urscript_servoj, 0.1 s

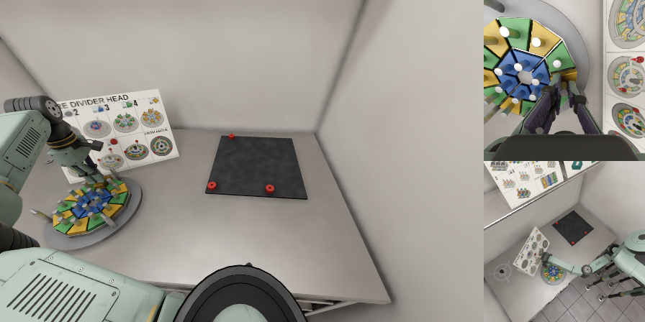R joints -82 103 89 61 79 97 99, 628 501 79, 0 0 -100, 98 19 0, 11. Torso joints 593. Base. Camera 239 -2 508, 73 -2 -68, -2 -100 0
servoj([-1.4393, 1.8019, 1.5580, 1.0661, 1.3742, 1.6927, 1.7350])
rq_move(232)
set_torso([0.593])
set_base([0.000, 0.000, 0.0000])

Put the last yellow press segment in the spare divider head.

servoj([-1.4412, 1.7955, 1.5617, 1.0721, 1.3778, 1.6855, 1.7319])
rq_move(241)
